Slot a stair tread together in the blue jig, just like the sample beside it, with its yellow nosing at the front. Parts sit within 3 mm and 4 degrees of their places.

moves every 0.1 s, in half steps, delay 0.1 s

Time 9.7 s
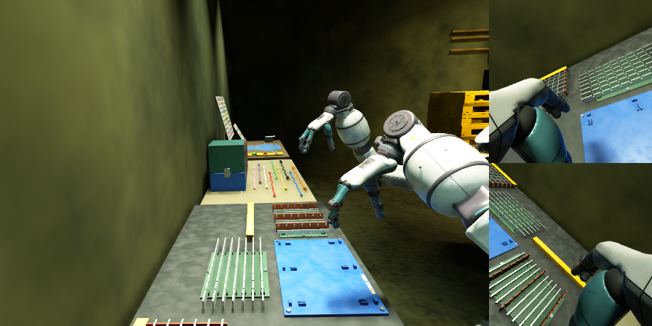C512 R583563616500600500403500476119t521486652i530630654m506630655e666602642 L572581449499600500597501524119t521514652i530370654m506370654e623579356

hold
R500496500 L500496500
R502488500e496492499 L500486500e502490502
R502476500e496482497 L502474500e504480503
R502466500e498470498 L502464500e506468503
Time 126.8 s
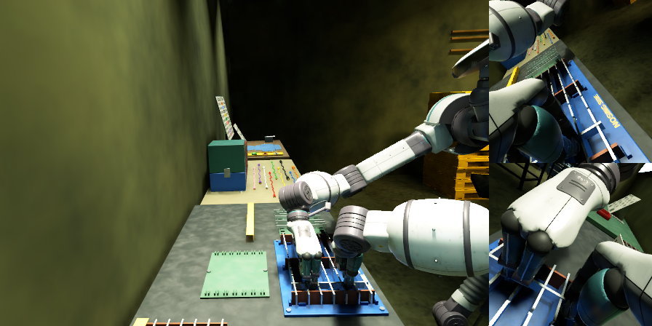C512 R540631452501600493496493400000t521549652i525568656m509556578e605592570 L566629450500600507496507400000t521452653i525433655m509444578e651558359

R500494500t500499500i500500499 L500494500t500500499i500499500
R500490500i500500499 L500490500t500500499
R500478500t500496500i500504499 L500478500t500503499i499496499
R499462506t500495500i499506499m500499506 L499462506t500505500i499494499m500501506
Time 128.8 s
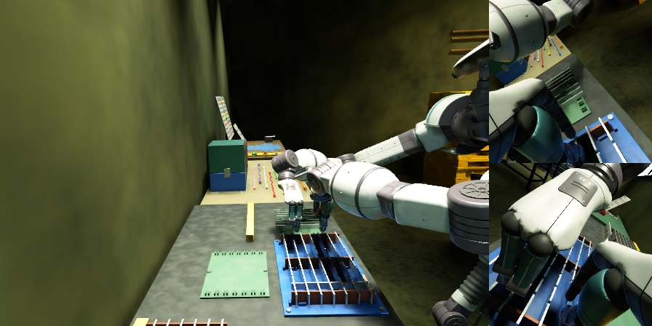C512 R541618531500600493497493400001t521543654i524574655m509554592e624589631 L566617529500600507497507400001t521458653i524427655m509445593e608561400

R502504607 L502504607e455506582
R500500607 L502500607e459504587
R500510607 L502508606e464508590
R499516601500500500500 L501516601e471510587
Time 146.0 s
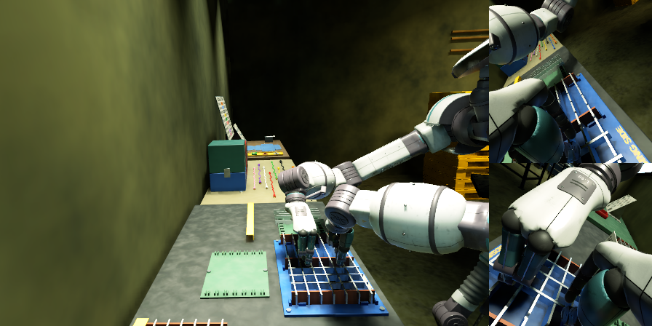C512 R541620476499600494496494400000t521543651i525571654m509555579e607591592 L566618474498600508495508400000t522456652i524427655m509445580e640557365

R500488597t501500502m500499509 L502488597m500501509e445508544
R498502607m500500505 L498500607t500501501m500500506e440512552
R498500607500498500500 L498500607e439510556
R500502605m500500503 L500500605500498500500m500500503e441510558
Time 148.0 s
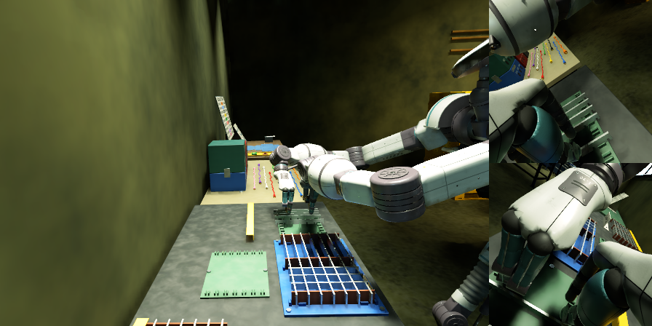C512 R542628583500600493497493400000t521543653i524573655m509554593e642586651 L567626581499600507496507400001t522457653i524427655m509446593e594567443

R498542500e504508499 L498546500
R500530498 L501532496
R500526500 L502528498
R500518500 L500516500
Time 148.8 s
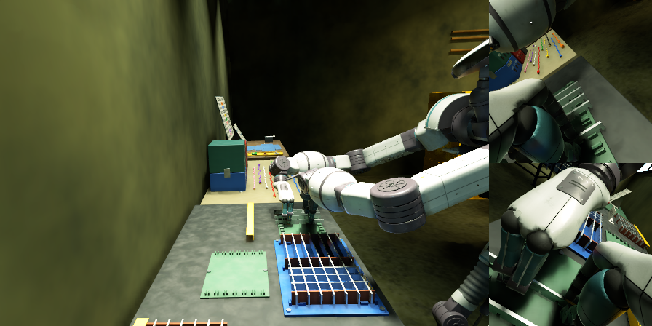C512 R542636583500600494497494400000t521543653i524573655m509554593e642588651 L567635581499600508497508400001t522457653i524427655m509446593e595572443

hold
R500500498t500503500i501496500 Lt500496500i500503500
Rt500505500i501495500 L500500502498500500500t500495500i500504500
Ri501494500 Lt499495500i500504500
R500502500t500504500i501494500 Lt500495500i501504500
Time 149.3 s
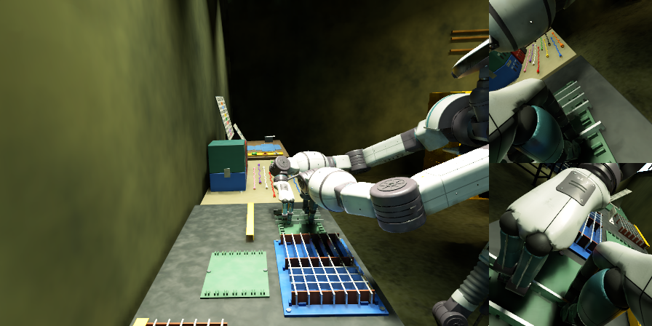C512 R542636583500600494497494400000t522546653i525569655m509554593e642588651 L567635581499600507497507400000t522454654i524430655m509446593e595572444

Rt500504498i500496498m500500499 Lt500500499i501504500
Rt502517493i503483492m500500497 Lt500498499i500503500
R500500500t504530486i506471484m500499496 Lt501485495i502513495m500500498
R500496500t505535483i507466481m500500496 L500498500t503471489i504526488m500501496
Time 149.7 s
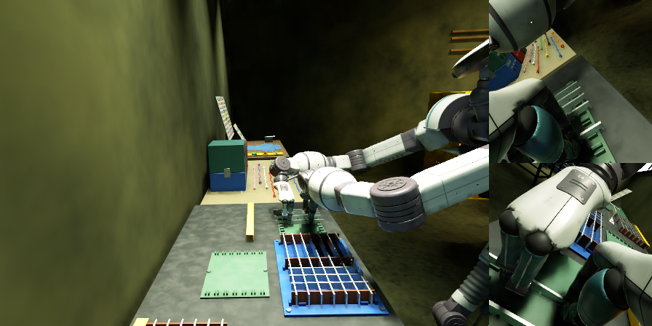C512 R542636583500600494497494400000t522548652i525566654m509554590e642589651 L567635581499600507497507400000t522453653i525433655m509446593e595572444

R500488500i507467482m500500496 L500490500t505462482i507534481
R500476498m500500496 L500476500m500500496e494482497
R501452496t504533484m500500496 L501452496t504463482i505535481m500500496e493470495
R502434488m500500496 L500434488m500500496e492464485
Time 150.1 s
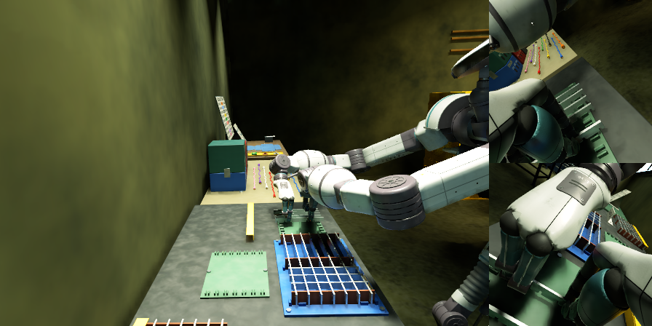C512 R542631582500600494497494400000t522549652i525566654m509554585e642587651 L566630581499600507497507400000t522450653i525433655m509446588e594568443

R500434460 L500434460m500500496e498464459
R501450427m500500496 L501450427e508474430
R500470403 L498470403m500500496e517486414
R500490395 L498490393e526494407
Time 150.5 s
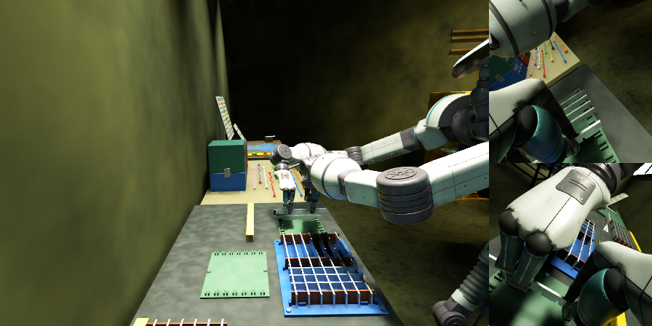C512 R542620569500600494497494400000t521549652i525566654m509554581e636585648 L567618568498600507497507400000t522450653i525433655m509446583e596562429

R500502393m500501498 L498502391m500500496e532500406
R500498395 L498498394e536496408
R502502395 L500502393e540498411
R500500395 L498500393m500498499e543496413
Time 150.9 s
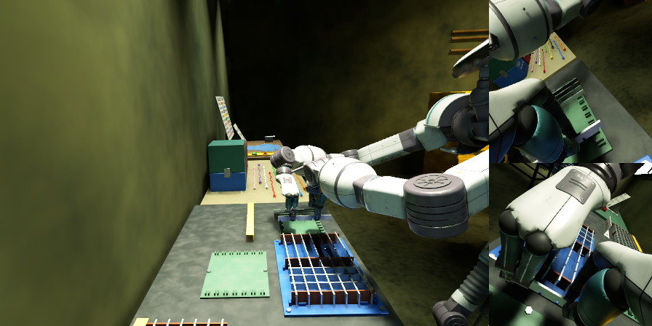C512 R542620546500600494497494400000t521549652i525566654m509555579e628588637 L567618544498600508497507400000t522450653i525433655m509446580e603562409

R500500393 L498502391e547496416
R500500393 L498502391e549496418
R500500393 L500502391e552494423
R502500393 L500502393e554492425
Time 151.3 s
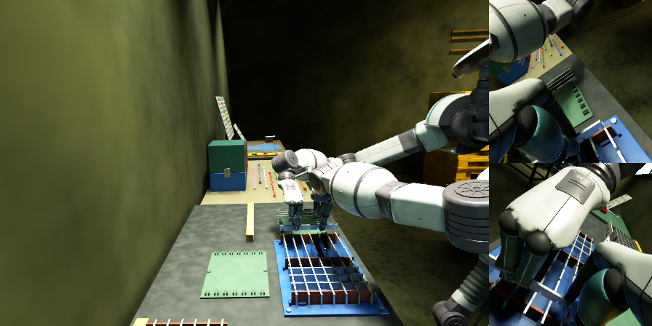C512 R542620523500600494497494400000t522549652i525566654m509555579e620590624 L567619521498600508497507400000t522450653i525433655m509444579e614561391

R500498395 L498500393e555490429
R502504395 L500502393e558494434
R500498393 L498500393e560490436
R500500395 L500502393e559490442
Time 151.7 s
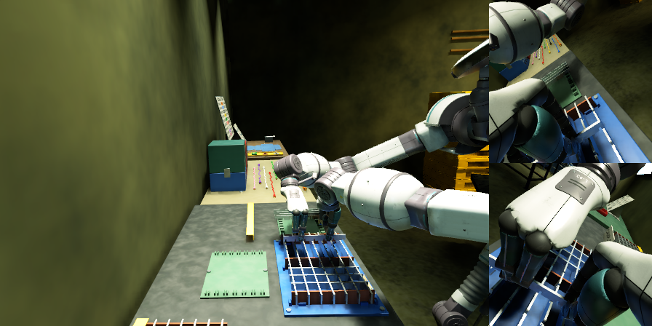C512 R541620500500600494497494400000t521549652i525566654m509555579e613590609 L567618498498600508497507400000t522450653i525433655m509444579e627559377

R500506403 L499506401e554492449
R500508417 L499508415e547492458
R501518450 L500518447
R499520482 L499522480
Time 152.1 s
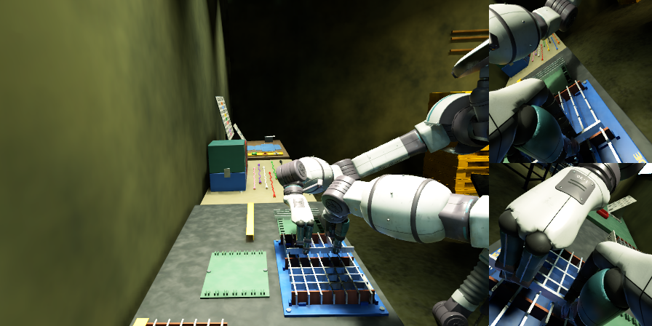C512 R542622482500600494497494400000t521549652i525566654m509555579e608591596 L567620481498600508497508400000t522450653i525433655m509444579e637558368

R498514500 L498516498
R500506502
hold
hold
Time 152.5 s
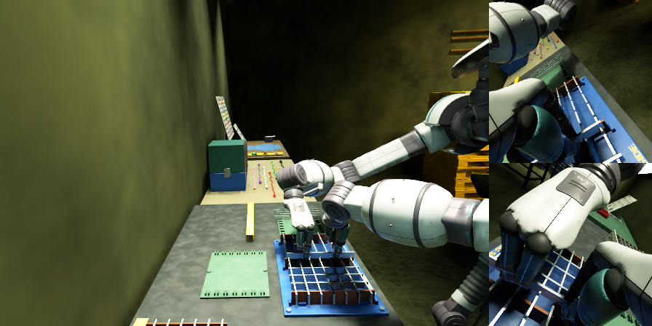C512 R541624482500600494497494400000t521549652i525566654m509555579e609592596 L566622481499600507497507400000t522450653i525433655m509444579e637559368

hold
hold
R500502502 L500502500500502500500
R500504502500502500500 L498504498502504500500
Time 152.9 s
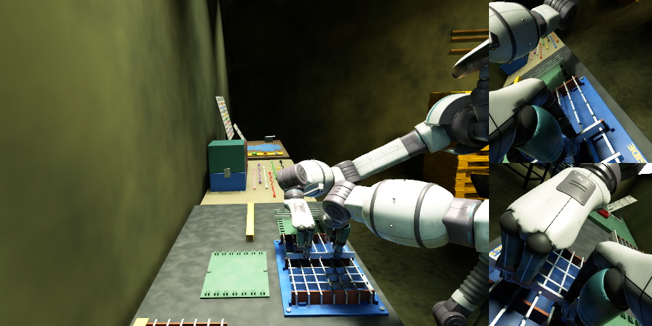C512 R541624482500600494497494400000t522549652i525566654m509555579e609592596 L566622480499600507497507400000t522450653i525433655m509444579e637559368

R498506500 L498506498502504500500
R500510500500502500500 L498508498
R500512500 L500510500
R500512500 L500512500
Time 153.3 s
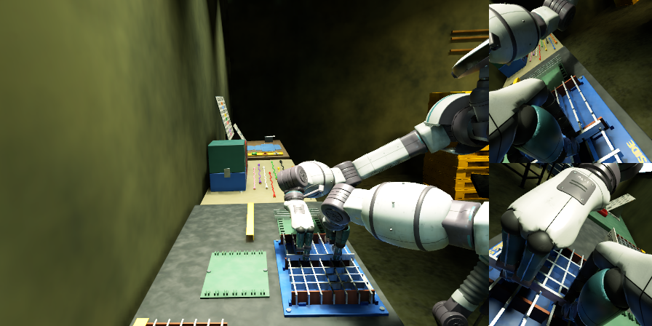C512 R541626482499600494495494400000t522549652i525566654m509555579e609593596 L566624480499600508495508400000t521450653i525433655m509444579e637560368

R500510500 L500512500t505464483i507535481
R500510500 L500510500
R500510500 L500510500
R500508500 L500508500
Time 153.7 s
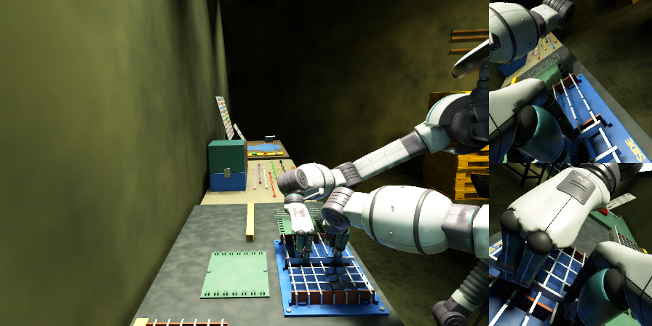C512 R541628482499600494495494400000t522549652i525566654m509555579e610594596 L566627480499600508495508400000t522450653i525433655m509444579e637561368

hold
R498500500 L498500500
R500500500 L500500500
hold
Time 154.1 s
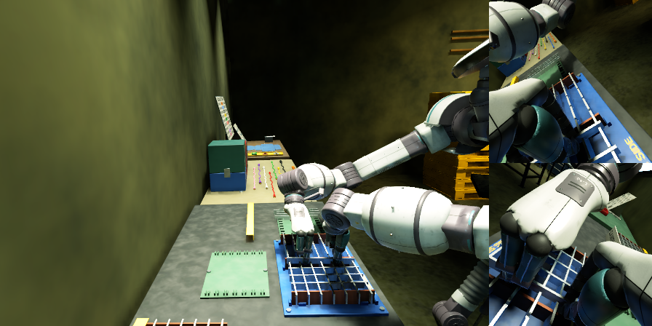C512 R541628482499600494495494400000t521549652i525566654m509555579e610594596 L566627480499600508495508400000t522450653i525433655m509444579e637561368

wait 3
Rt505531486i507468483m500501499 Lt505466484i507534482
Rt502515494i503484493 Lt502483494i503517493
Rt500499500i500499500m500499500 Lt500501500i501500500
R500498500i500501500m500499501 L500498500i500499500
Rt500499500
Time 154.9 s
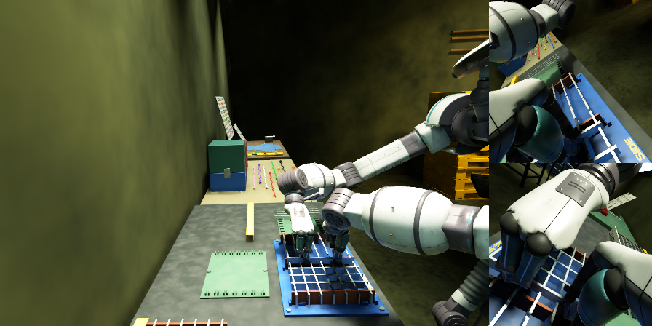C512 R541628482499600494495494400000t521548652i525568655m509555579e610594596 L566627480499600508495508400000t521452653i525431655m509444579e637561368

R500494502t500499500i500500499 L500494502t500500499i499500500
R500492502t500498500i500501499 L500490502t500501500i500499500
R500488500t500497500 L500488500t500503499i499496499
R500490500i500501500 L500490500t501504500i500496499
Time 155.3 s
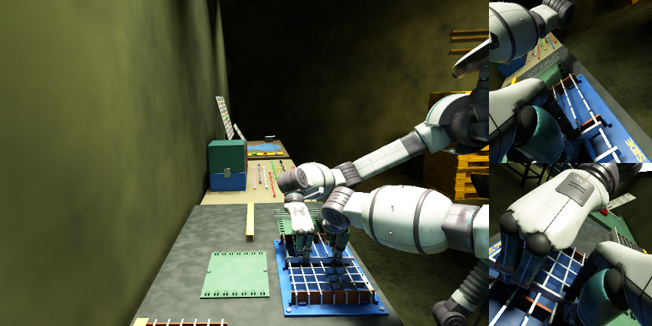C512 R541627482499600494495494400000t521546652i525569654m509555579e610593596 L566625480499600508495508400000t521453653i524430655m509444579e637561368

R500492500i499502501m500500502 Lt500503500i499497500m500500502
Rt500498501i499503501m500499509 L500498500m500502508
Lm500501505
Ri500502500m500500504 Lt500501500m500501508
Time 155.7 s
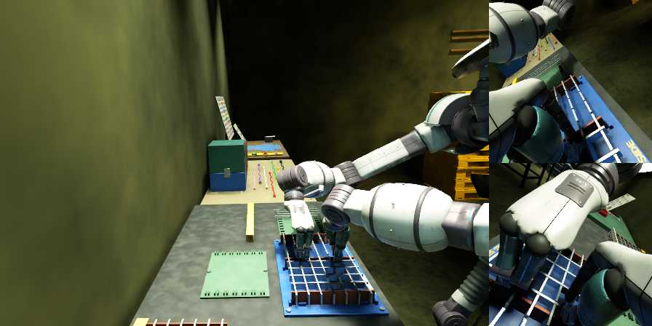C512 R541625482499600494495494400000t521544652i524572655m509554585e609593596 L566624480499600508495508400000t521457653i524426655m509445584e637561368

Ri500499500m499501506 Lt500499500i500501500m500500508
R502502498500498500500t500504500i500496500 Lt500496500i501505500
R502504498502496502500m500500505 L500500502498498500500
R500506500t500504500i500496500 L500502502i501505500
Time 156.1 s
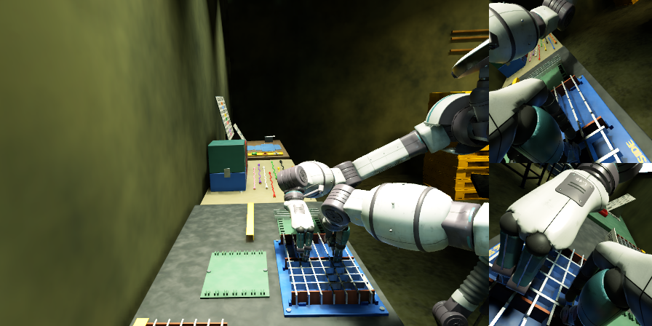C512 R541625482499600494496494400000t521545653i524571655m508555592e609593596 L566624480499600508495508400000t521455653i524429655m509446592e637560368

R500504500500498500500t500504500i500496500 L500504500t500497500i500505500
R500508500i500496500 L500508500t500497500i500504500
R500510500t500504500 L500510500
R500512500t501504499i501495499 L500512500t500498500
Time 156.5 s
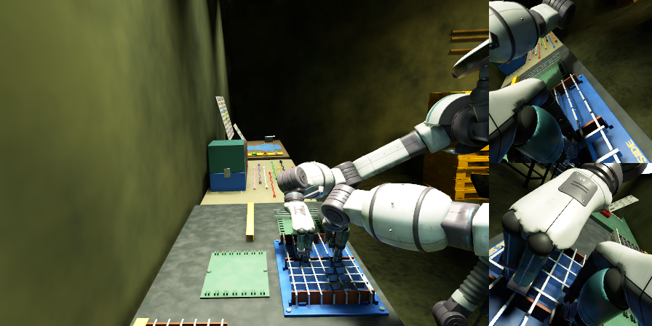C512 R541627482499600494498494400000t521549653i525567655m509554593e610594596 L566625480499600507496507400000t522452653i525434655m509446593e637561369

R500508500t502514495i503484494m500500497 L500508500t500495499i501507498m500500499
Rt501509497i502490497m500500496 Li501507498m500500498
Rt501504499i501495498 Lt500495498i501507498m500500497
Rt501503499 Lt501495498
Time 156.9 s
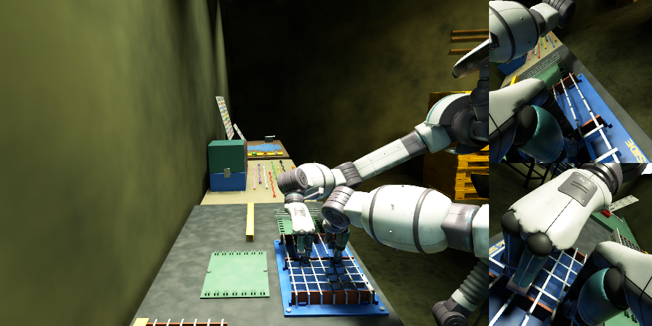C512 R541627482499600494498494400000t521552652i526564655m509554590e610594596 L566626480499600507496507400000t521450653i525435655m509446591e637561369

Lt501496499i501505499
R500492500t501501499i500497499 L500492498t500499500i500502500m500500501
R500474502t500496500i499503500m500500502 L500474500t500501500i500499500
R500450516t500493501i498508501m500500504 L498450516t500503500i499495500m500500502
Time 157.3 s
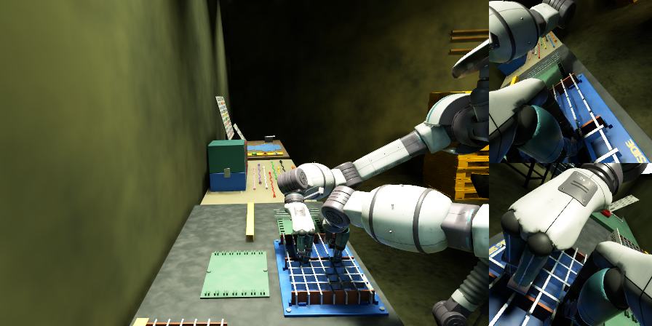C512 R542626482499600494498494400000t521550652i525564655m509554589e609593596 L566625480499600507496507400000t521450653i525436655m509446590e637561368

R500434538t501493501i499509500 L500434538t500506500i499493500e478474511
R500450569 L502452569500500500500t500508500i499492500m500500502e462482527
R500480595t500497500 L502482595t500505500e447500547
R500506609t500499500 L500502609t500502500e439512558
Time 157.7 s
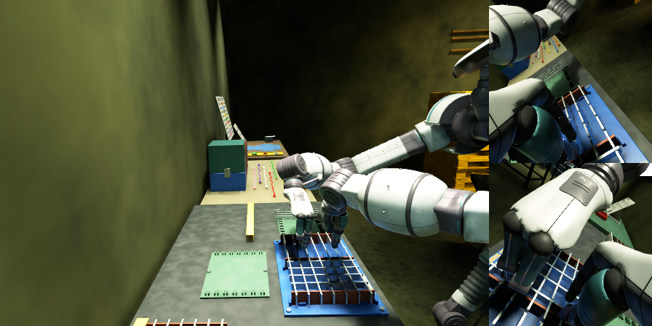C512 R542615492498600494498494400000t522543653i524573655m509554593e611589606 L567614491499600507496507400000t521457653i524428655m509446592e629558374

R498504611 L498502609e440510562
R500504607 L500504607e442510566
R500502605 L502502607e443510570
R502504607500500498500 L502502607e447510573
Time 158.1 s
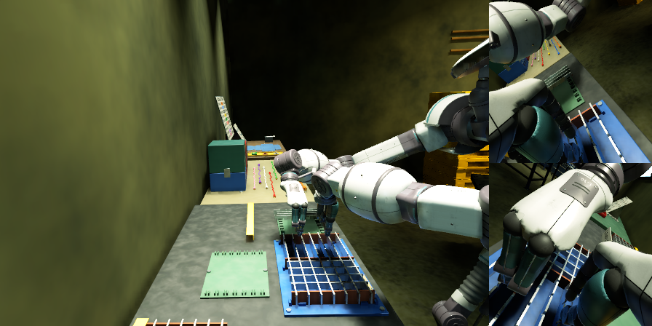C512 R541616516498600494498494400001t521542653i524574655m509554593e618589622 L566615514499600507496507400001t521458653i524426655m509446593e616560389

R500504607 L502504607e448508575
R500504607 L502504607e450506579
R500506607 L502504607e453508582
R498502607 L500502607e457504587
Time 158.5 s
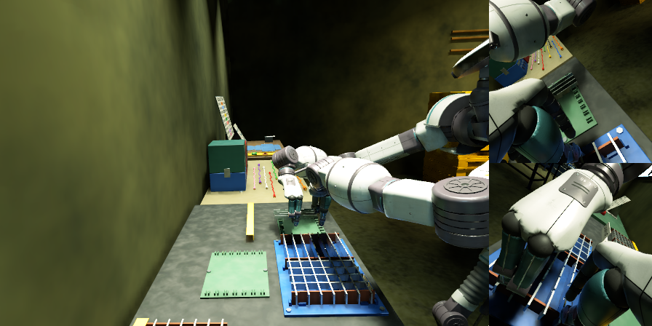C512 R542617539499600493497493400001t521542653i524574655m509554593e627588636 L567616538499600507496507400001t521458653i524426655m509446593e604561407

R500506607 L500504607e460504589
R502504607 L502504607e464506590
R502504607 L502502607e468504592
R500504607 L500502607e474502595
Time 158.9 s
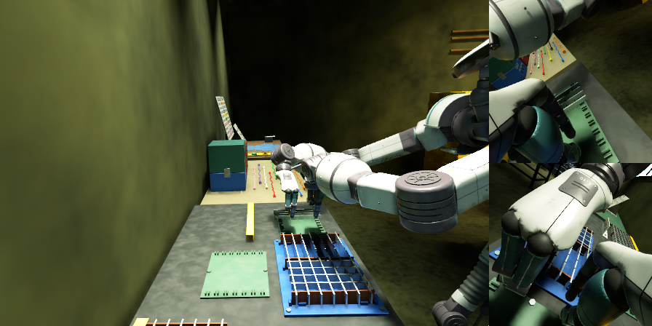C512 R542618563499600493498493400001t521542653i524574655m509554593e635585647 L567616561500600507496507400001t521458653i524426655m509446593e596562427

R500504607 L500504607e478502596
R500510605 L502510606e482506596
R499518601 L501518603e488512595
R498538579 L500540579e497522574
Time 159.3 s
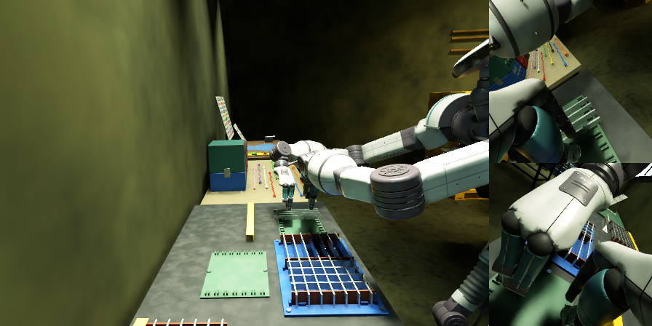C512 R542619586499600493497493400001t521542653i524574655m509554593e642583654 L567618585500600507496507400001t521458653i524426655m509446593e592563449

R499564546 L501566547e505534545
R501568518 L499568518
R497546504 L498550502
R500532498 L498534498
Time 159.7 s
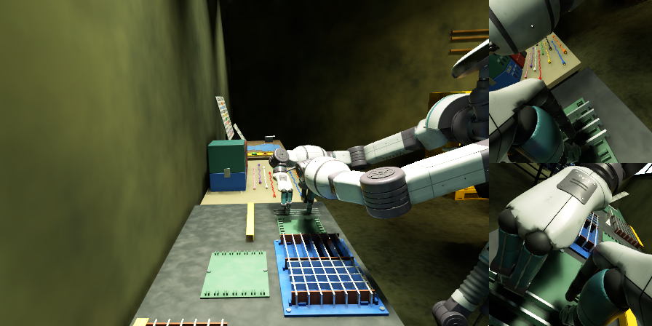C512 R542631596500600493498493400001t521542653i524574655m509554593e645586655 L567630594499600507496507400001t521458653i524426655m509446593e593570456

R502528498 L500530498
R500518500 L500520500
R500508500
hold
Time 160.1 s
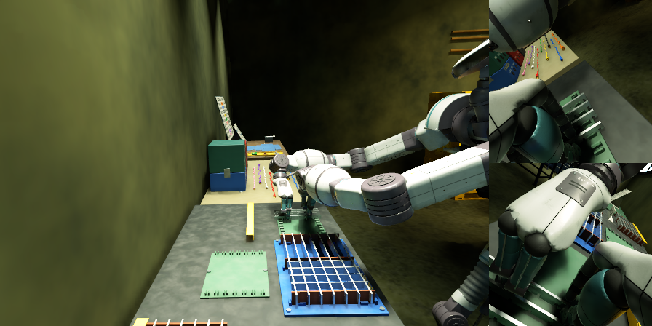C512 R542636595500600494498494400001t522542653i524574655m509554593e645587654 L567635594499600507496507400001t521458653i524426655m509446593e594572456

hold
hold
hold
R499500504t500503500i500499500 L502500502500498500500t500498500i500503500
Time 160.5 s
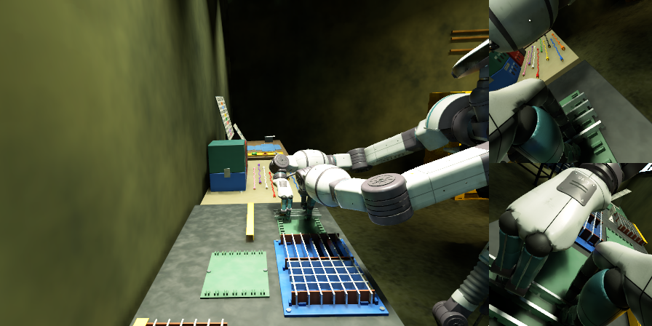C512 R542636595500600494498494400001t521542653i524574655m509554593e645587654 L567635594499600508496507400001t521458653i524426655m509446593e594572456

R501500508t500505500i500497500 Lt501496500i501505500
Rt500505500 L502498502i501505500
Rt500505500i501496500 Lt500496500i501506500
R500500500498500498500t500505500i501496500 Lt500497500i501505500
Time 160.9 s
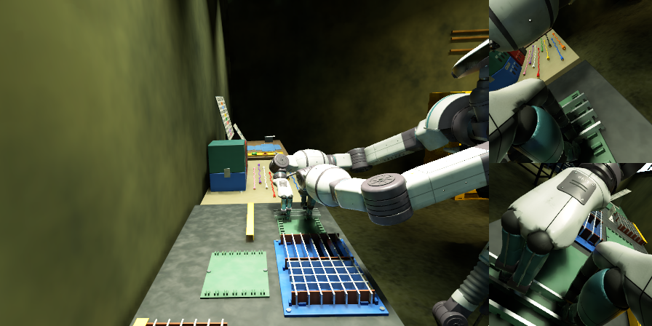C512 R542636596500600494498494400000t522547653i524571655m509554593e646587654 L567635594499600508497507400000t522454653i525431655m509446593e594572456

Rt500499500 Lt501496499i501506498
Rt501506498i501495498 Lt502482493i503519491m500500497
Rt502521492i503482492m500500497 Lt504469486i506531484m500501496
R500490500t504534484i505470485m500499496 L500490500t504465483i507535481
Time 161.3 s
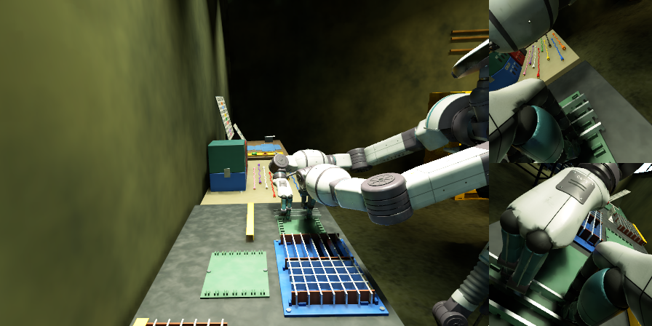C512 R542636596501600493497493400000t522548653i525568655m509554593e645587654 L567635595499600508497507400000t522452652i525434655m509446591e594572456

R500476498t505537482i506467483 L500474500m500500496
R501448494m500500496e497476510 L499448496m500500496e491468493
R500430486m500500496 L500432486t504467484m500500496e489458482
R501432456m500500496 L499434455i507535481m500500496e495466453
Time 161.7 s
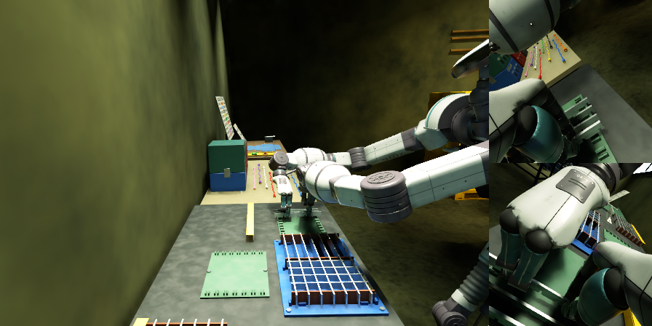C512 R542628596500600493497493400000t522550653i525568654m509554588e644583655 L567627594499600508497508400000t522451652i525434655m509446586e592566454

R502454421500500500500m500500496 L502454421e501478423
R499474399 L497474398m500500496e510486404
R498492391m500500496 L496490390e517494401
R498500391 L498500391m500499497e525500401
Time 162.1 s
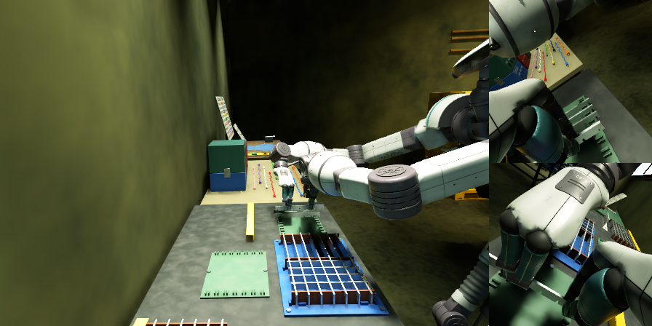C512 R542620578500600493497493400000t521551653i525568654m509554583e639584650 L567618577498600508497508400000t522451652i525434654m509446582e594563435

R500500393m500501497 L500502391e529500403
R500498393 L500500391e533496404
R502500389 L500502389m500499499e536498406
R500500389m500501499 L499500389e540498409
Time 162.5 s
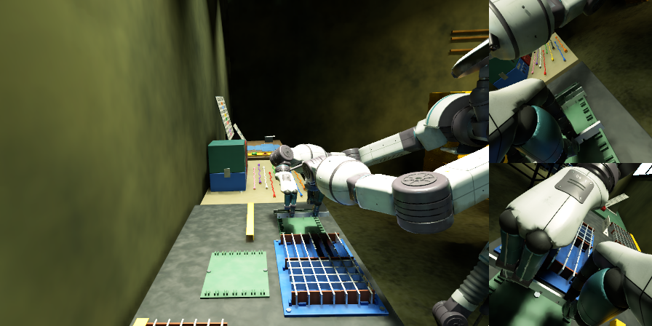C512 R542620555500600493497493400000t521550653i525568654m509555580e631587640 L567618553498600508497508400000t522451652i525434654m509445580e601563414

R500500391 L498500391e543496413
R500500393 L498502391e547496416
R500500393500500502500 L498502391e551494419
R500500391 L498502391e552494423
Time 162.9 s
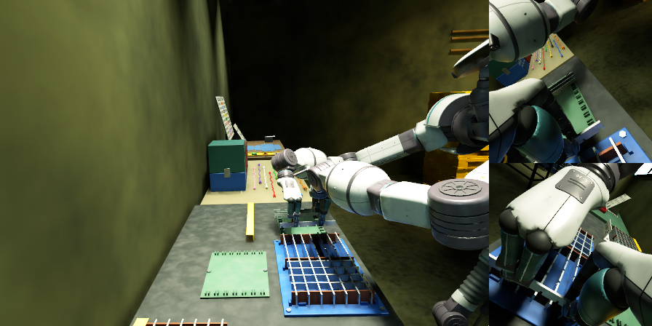C512 R542620531500600493497493400000t521551653i525568654m509556579e622590628 L567618530498600508497508400000t522451652i525434654m509444579e612562395

R500498391 L499500389e556492425
R500500391 L499500389e557492430
R500500393 L498502391e558490434
R501504399 L499506399e555492442
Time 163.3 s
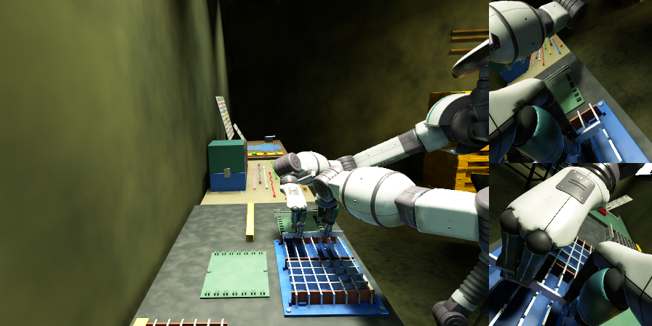C512 R542620507500600494497494400000t521551653i525568654m509556579e614591613 L567618506498600508497508400000t522451652i525434654m509444579e625560379

R501508413 L499508413e548494453
R500516447 L498516445e528500474
R499520478 L499522478
R498516498 L498516498
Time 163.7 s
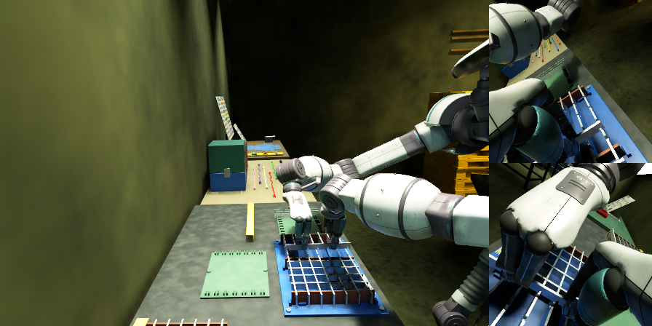C512 R542622492500600494497494400000t521551653i525568654m509556579e611592604 L567621490498600508497508400000t522451652i525434654m509444579e632560372

R499508504
hold
hold
L500500498
